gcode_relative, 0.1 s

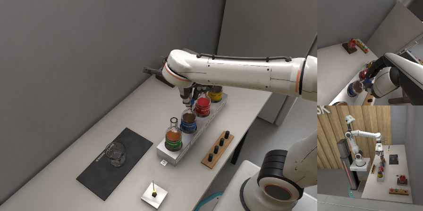R 435 -89 229, -3 -3 -100, 20 -98 3, 18, tips 21 46 176, 34 84 178, 9 86 178, -14 61 80, -31 59 72. Base. Camera 118 483 916, 42 -52 -74, -79 -61 -3

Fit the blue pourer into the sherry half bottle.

G91 G1 X-0.7 Y-0.2 Z-5.6 A0.0 B0.0 C0.0 S2.7
